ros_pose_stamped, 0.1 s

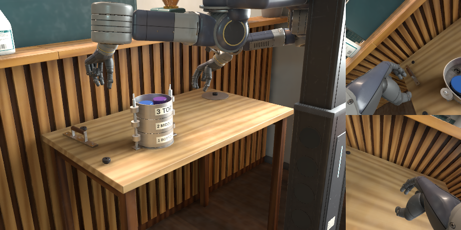R 520 -165 147, 4 31 -95, 99 -10 1, 44, tips 15 17 124, 24 76 125, 6 76 126, -10 40 66, -22 40 59. L 531 310 257, 0 0 -100, -100 1 0, 44, tips 15 -17 124, 24 -76 125, 6 -76 126, -10 -41 66, -21 -39 60. Base. Camera -538 959 579, 70 -63 -34, -68 -73 -2
right_pose: {position: {x: 0.5200, y: -0.1649, z: 0.1470}, orientation: {x: -0.733, y: -0.662, z: -0.120, w: 0.101}}
right_gripper: {position: 0.0440}
right_thumb: {thumb_x: 0.0151, thumb_y: 0.0172, thumb_z: 0.1241}
right_index: {index_x: 0.0239, index_y: 0.0762, index_z: 0.1255}
right_middle: {middle_x: 0.0058, middle_y: 0.0762, middle_z: 0.1255}
right_ring: {ring_x: -0.0099, ring_y: 0.0405, ring_z: 0.0658}
right_little: {little_x: -0.0216, little_y: 0.0396, little_z: 0.0592}
left_pose: {position: {x: 0.5311, y: 0.3097, z: 0.2571}, orientation: {x: -0.703, y: 0.711, z: 0.000, w: 0.000}}
left_gripper: {position: 0.0440}
left_thumb: {thumb_x: 0.0152, thumb_y: -0.0170, thumb_z: 0.1244}
left_index: {index_x: 0.0238, index_y: -0.0761, index_z: 0.1255}
left_middle: {middle_x: 0.0065, middle_y: -0.0759, middle_z: 0.1255}
left_ring: {ring_x: -0.0102, ring_y: -0.0406, ring_z: 0.0657}
left_little: {little_x: -0.0212, little_y: -0.0390, little_z: 0.0596}
base: {forward: 0.0000, left: 0.0000, turn_left: 0.000}

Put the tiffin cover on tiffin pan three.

right_pose: {position: {x: 0.5359, y: -0.2238, z: 0.1343}, orientation: {x: -0.731, y: -0.672, z: -0.093, w: 0.078}}
right_gripper: {position: 0.0435}
right_thumb: {thumb_x: 0.0151, thumb_y: 0.0171, thumb_z: 0.1241}
right_index: {index_x: 0.0238, index_y: 0.0763, index_z: 0.1255}
right_ring: {ring_x: -0.0099, ring_y: 0.0403, ring_z: 0.0653}
right_little: {little_x: -0.0213, little_y: 0.0395, little_z: 0.0584}
left_pose: {position: {x: 0.5307, y: 0.3104, z: 0.2565}, orientation: {x: -0.703, y: 0.711, z: -0.001, w: 0.000}}
left_gripper: {position: 0.0443}
left_thumb: {thumb_x: 0.0153, thumb_y: -0.0171, thumb_z: 0.1244}
left_index: {index_x: 0.0238, index_y: -0.0762, index_z: 0.1255}
left_ring: {ring_x: -0.0102, ring_y: -0.0412, ring_z: 0.0657}
left_little: {little_x: -0.0217, little_y: -0.0393, little_z: 0.0594}
base: {forward: 0.0000, left: 0.0001, turn_left: 0.000}
